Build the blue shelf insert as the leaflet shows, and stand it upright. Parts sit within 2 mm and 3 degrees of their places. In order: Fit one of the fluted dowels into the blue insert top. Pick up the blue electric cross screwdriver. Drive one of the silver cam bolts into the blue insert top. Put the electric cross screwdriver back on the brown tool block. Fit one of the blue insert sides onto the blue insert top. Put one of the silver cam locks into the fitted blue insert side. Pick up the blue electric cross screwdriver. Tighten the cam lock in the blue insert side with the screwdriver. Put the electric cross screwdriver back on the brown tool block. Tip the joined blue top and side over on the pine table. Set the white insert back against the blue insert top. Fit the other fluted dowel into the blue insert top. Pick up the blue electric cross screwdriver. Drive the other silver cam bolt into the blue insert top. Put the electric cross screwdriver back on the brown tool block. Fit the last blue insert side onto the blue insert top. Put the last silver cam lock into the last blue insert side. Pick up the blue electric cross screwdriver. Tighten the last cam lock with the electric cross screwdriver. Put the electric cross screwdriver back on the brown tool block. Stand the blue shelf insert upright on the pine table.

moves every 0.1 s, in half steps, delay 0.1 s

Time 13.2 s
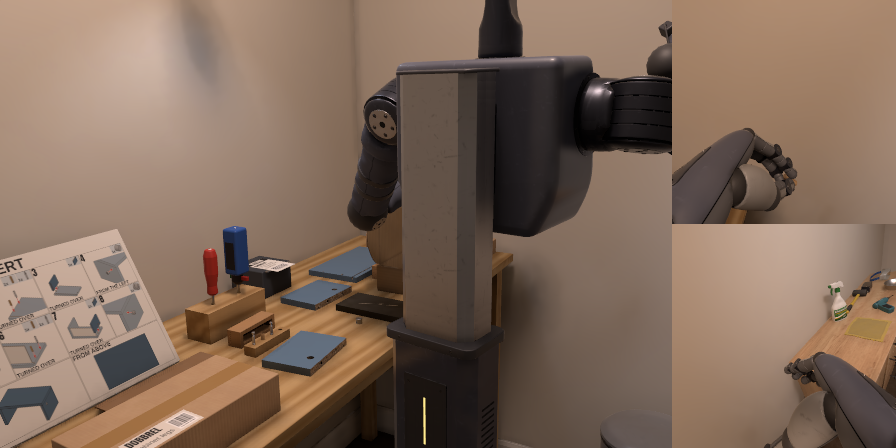C513 R680528586504559580599507489096t515488623i521606624m504606625r487607622l472604602e697529489 L622555659574568505479529407000t515455624i524445625m506448624r490458559l478459554e519578620

L501502502500498500500 B513500560
L499502503 B514500565
B516500570
B517500576
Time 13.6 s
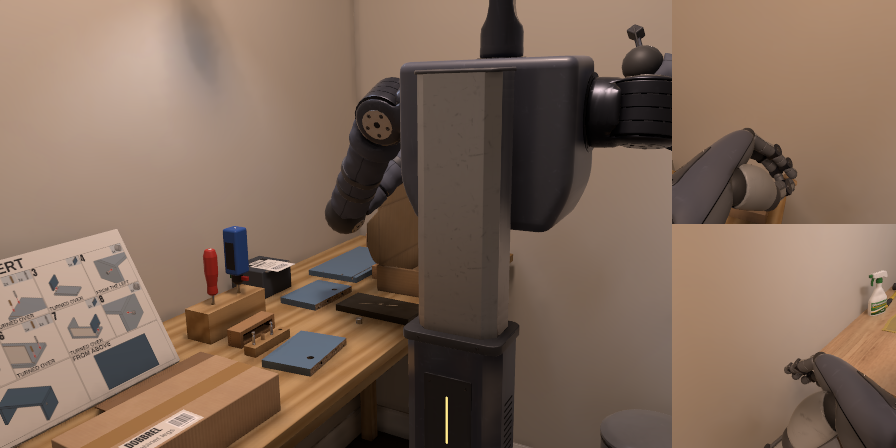C513 R669528610491559580600507506096t515488623i521606624m504606625r487607622l472604602e702529516 L600555672571568518496529404000t515455624i524445625m506448624r490458559l478459554e506578616

R498500501 L498500501 B518501580
B518501585
B519501587
R497498499 L497500499 B520501589
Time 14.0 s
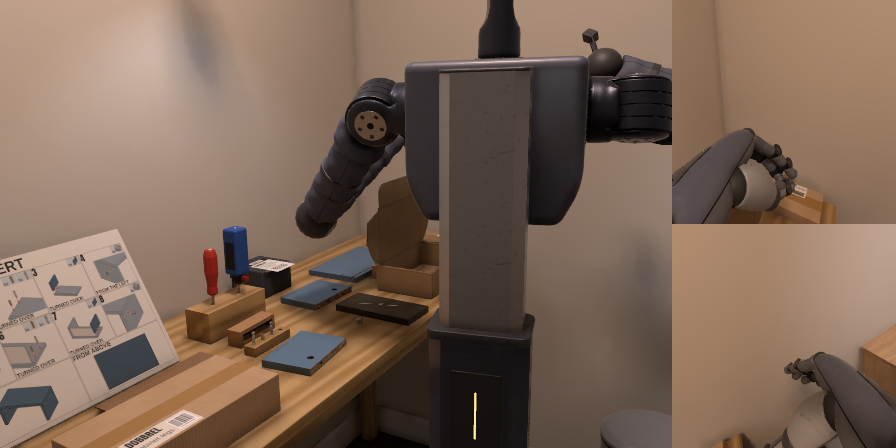C513 R650529638473559576596507528096t515488623i521606624m504606625r487607622l472604602e703529553 L569555683566568533518529406000t515455624i524445625m506448624r490458559l478459554e489578607

B520501591
B520502593
B521502593
B521502592
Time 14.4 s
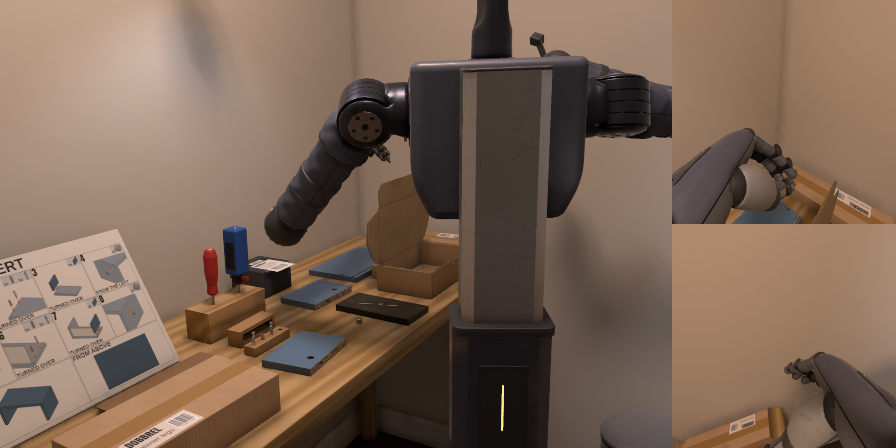C513 R621528662455559567585507551096t515488623i521606624m504606625r487607622l472604602e693529593 L531555686555568549541529413000t515455624i524445625m506448624r490458559l478459554e473578593

R498500501 B521502592
B520502591
B520502589
B519502586
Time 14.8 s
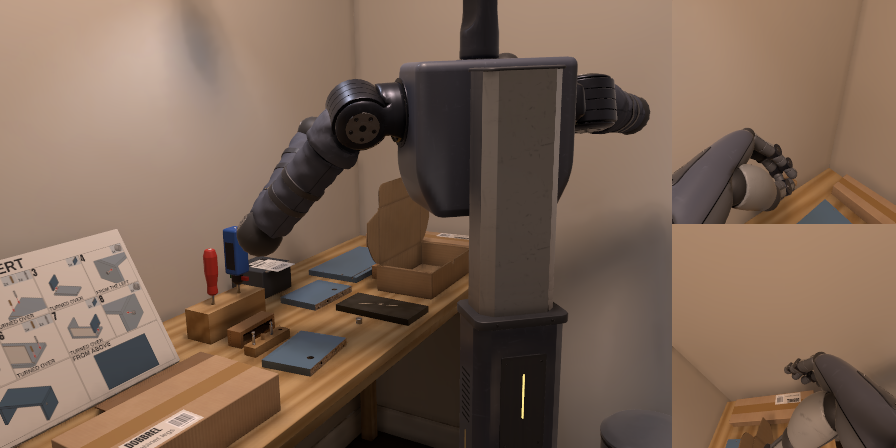C513 R585528680439560553570507572096t515488623i521606624m504606625r487607622l472604602e673529632 L493555679541568561561529427000t515455624i524445625m506448624r490458559l478459554e461578575

B519502583
B518502579
B518502575
B516502571
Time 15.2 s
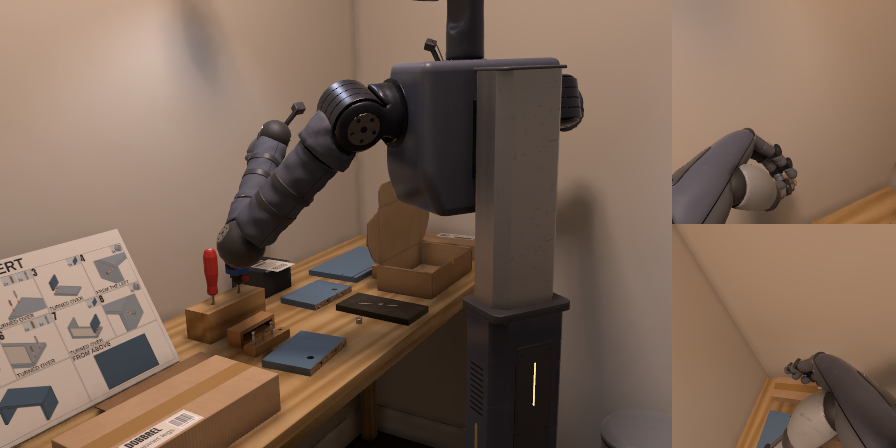C513 R550528687429560537551507586096t515488623i521606624m504606625r487607622l472604602e647529661 L460555665525568569577529443000t515455624i524445625m506448624r490458559l478459554e454578555

B515501566
R503498498 L502498499 B514501560
B513501555
B512501550
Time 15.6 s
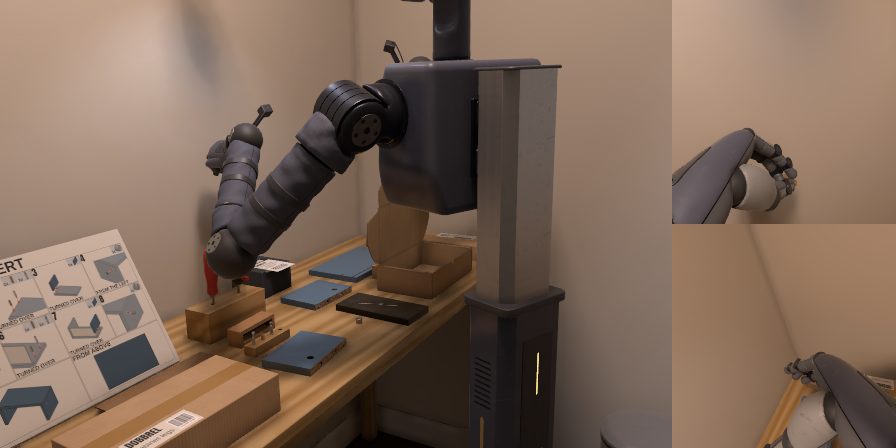C513 R522528687423560523534507594096t515488623i521606624m504606625r487607622l472604602e620529680 L438555648512568573586529459000t515455624i524445625m506448624r490458559l478459554e452578539

B510501543
L501500502 B509501536
B507501530
B506501523
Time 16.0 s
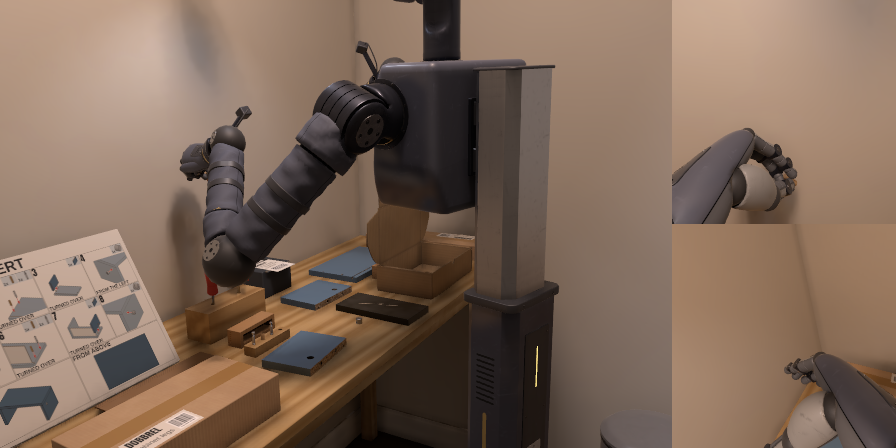C513 R503528684421560513521507597096t515488623i521606624m504606625r487607622l472604602e600529690 L424555635503568574591529470000t515455624i524445625m506448624r490458559l478459554e452578527

R503500501 B504501517
R504500500 L503500501 B503501510
hold
hold
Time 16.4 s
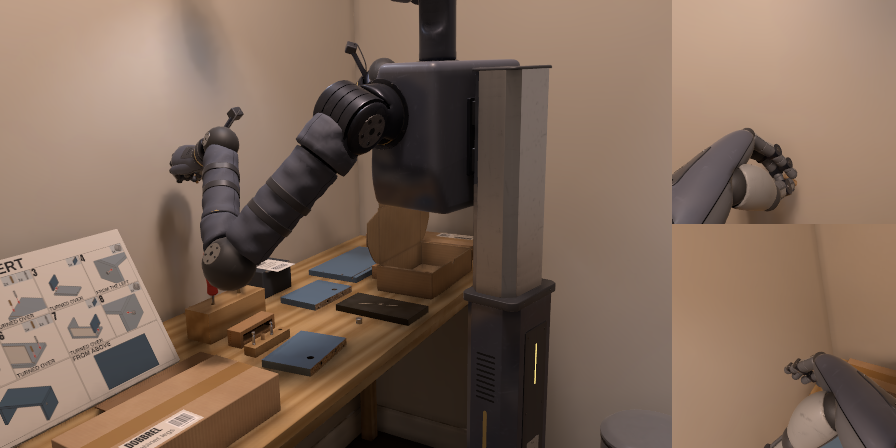C513 R496528682420560509517507598096t515488623i521606624m504606625r487607622l472604602e591529694 L420555629499568574592529474000t515455624i524445625m506448624r490458559l478459554e453578523

hold
L534528519495524507500 B500500500
L567556540490548515500
L581568548489556518500
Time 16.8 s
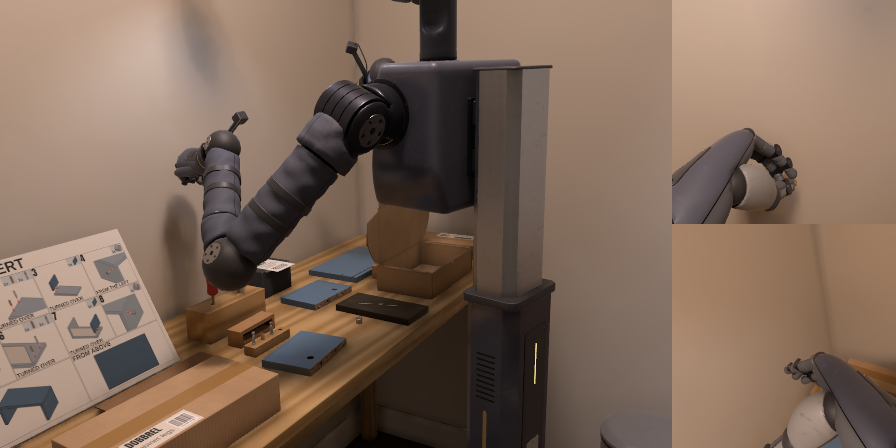C513 R497528682420559510517507598096t515488623i521606624m504606625r487607622l472604602e592529694 L425559632505570572587532463000t515455624i524445625m506448624r490458559l478459554e453578522

L584566548489558518500t501496499i499503499m500501500l501500500
L587566549488558519500t501495498i499504499r500500499
L585564550489556520500m500502499l501500499
L586560552487556521500
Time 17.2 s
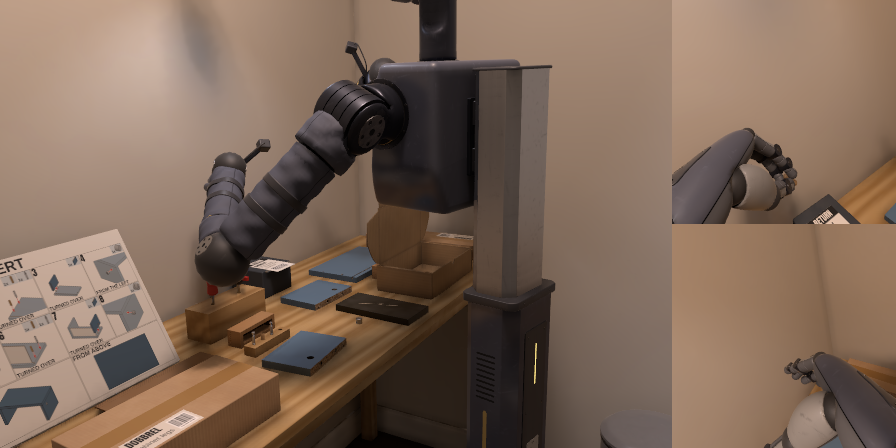C513 R496528682420559510517507598096t515488623i521606624m504606625r487607622l472604602e591529694 L444574642523577559559537428000t515455623i524445625m506448625r490458559l478459554e451576520

L589558553488556523500r500500499
L590556554486556524500
L591554556485556525500l500499499
L591552556486556527500
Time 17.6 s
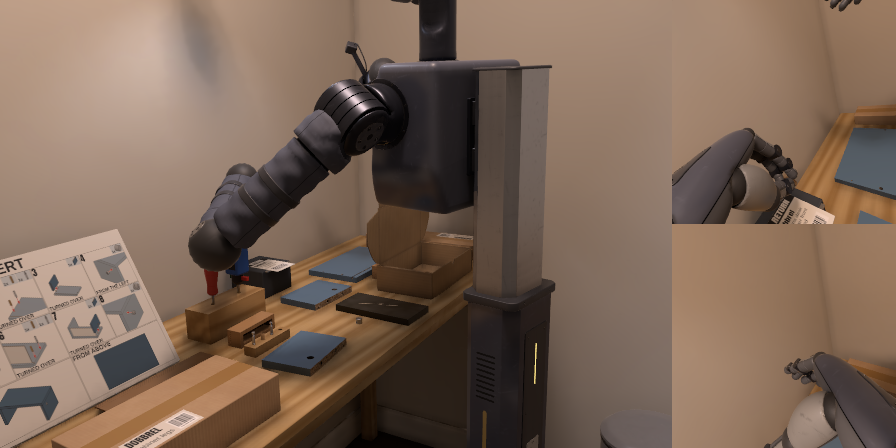C513 R496528682420560510517507598096t515488623i521606624m504606625r487607622l472604602e591529694 L463587653529587540519535408000t515455623i524445625m506448624r490458558l479459553e446572531

L592550555486554527500
L591550556486552527500
L588552560487552529500
L586554561487552529500
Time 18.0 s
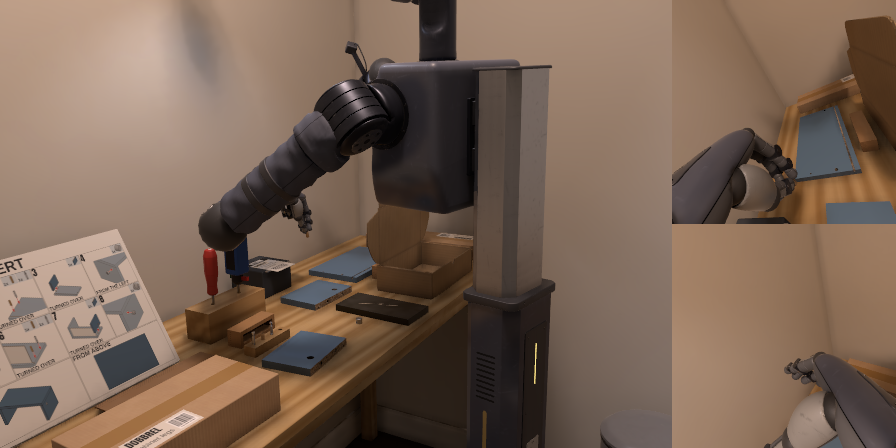C513 R496528682420560510517507598096t515488623i521606624m504606625r487607622l472604602e591529694 L483599664522596519474524406000t515455623i524445625m506448624r490458558l478458552e446569553

L582556561485552530500
L575566558487548529500
L564576551489540525500
L541578531493526516500e561492564
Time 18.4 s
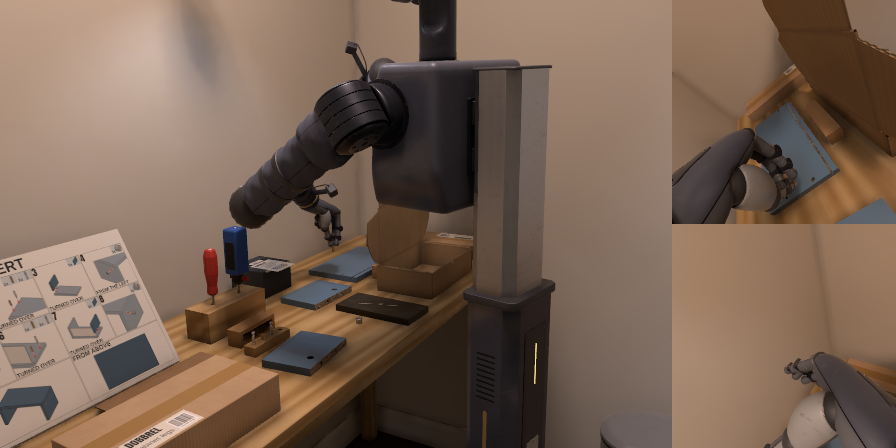C513 R496528682420560510517507598096t515488623i521606624m504606625r487607622l472604602e591529694 L499613676506600503438506421000t515455623i524445625m506449624r490458558l478458552e458564579

L518568515496512509500e535492535
L502542503e513496514
hold
L499500498502500499500t501496499i499503499m500501500
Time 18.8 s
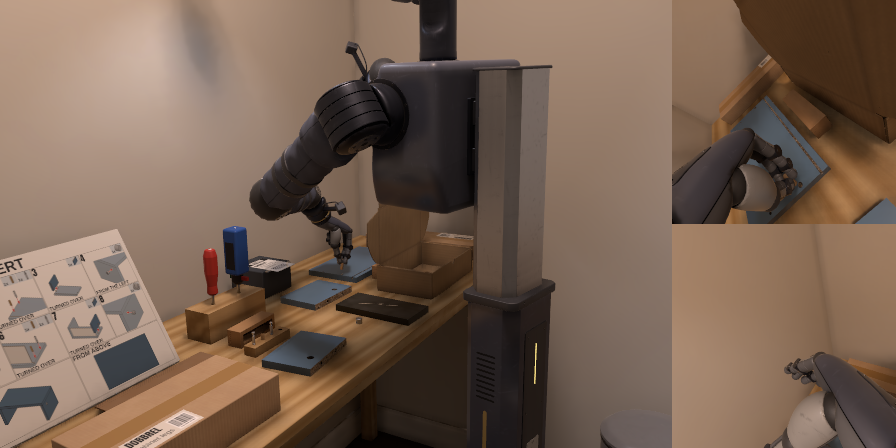C513 R496528682420560509517507598096t515488623i521606624m504606625r487607622l472604602e591529694 L503625680500600499432499427000t515455623i524445625m506449624r490458558l478458552e467563588

Lt500497499l501501501
L500500500r500500501
L498500501499500498500
L497504499496500493500r500500501l500500501
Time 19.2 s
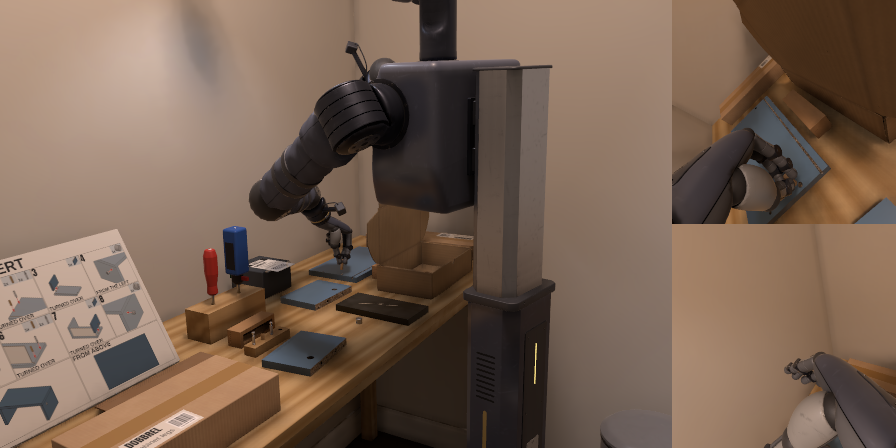C513 R497528682420559509517507598096t515488623i521606624m504606625r487607622l472604602e591529694 L503625679500600500431500427000t515456624i524445625m506449624r490458558l479459553e467563588

L496510500495500487500e507498508
L496512500494500485500e509496511
L496508500494500485500e511496510
L498504501e507498508
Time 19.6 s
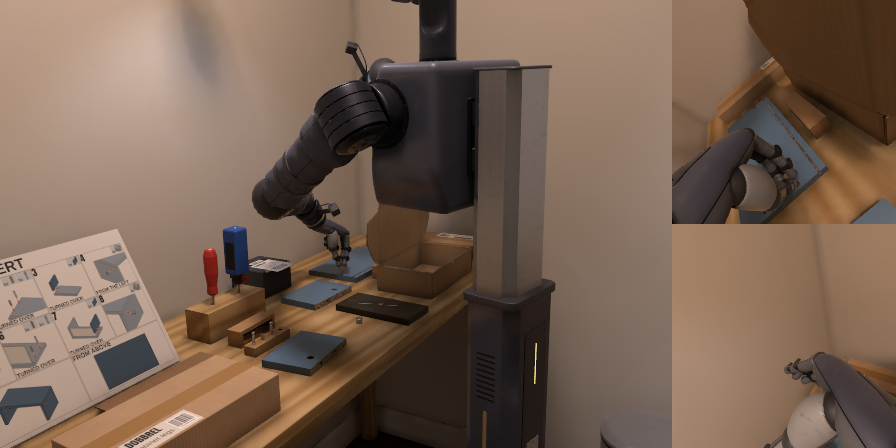C513 R496528682420560509517507598096t515488623i521606624m504606625r487607622l472604602e591529694 L502627679509599496432503427000t515456624i524445625m506449624r490458559l478459554e468562590

L500502500e502500503
hold
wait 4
L497500499
hold
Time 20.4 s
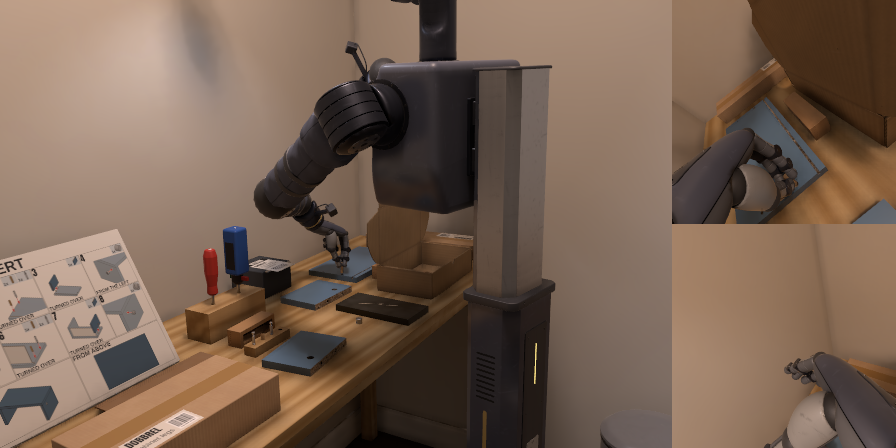C513 R496528682420559509517507598096t515488623i521606624m504606625r487607622l472604602e591529694 L502627679512599495432504427000t515456624i524445625m506449624r490458559l478459554e469562590

hold
hold
L503502501
L503506501501500497500e502496503
L503508501e500494504
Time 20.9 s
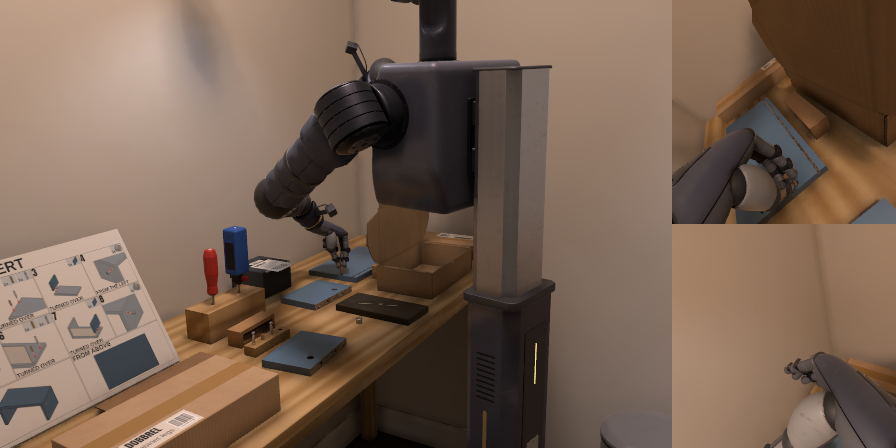C513 R496528682420559509517507598096t515488623i521606624m504606625r487607622l472604602e591529694 L502627680512599495432504427000t515456624i524445625m506449624r490458559l478459554e469562590

L500506500500500500500e499494503
L500504500e499496503
hold
hold
